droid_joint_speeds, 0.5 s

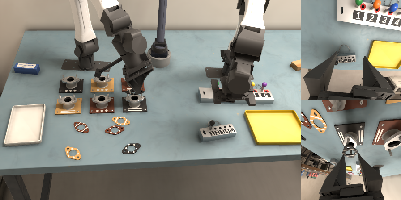R joints 42 -10 127 37 72 -55, 274 -85 73, 10 51 -86, -97 -14 -20, 37. L joints 15 14 91 78 90 14, 331 218 112, -4 2 -100, 2 100 2, 75. Camera 1092 -63 793, -73 3 -68, -2 100 6

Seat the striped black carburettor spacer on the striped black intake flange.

[0.01, 0.05, -0.03, 0.01, 0.00, 0.00, 0.64, 0.00, 0.00, 0.00, 0.00, 0.00, 0.00, 0.00]
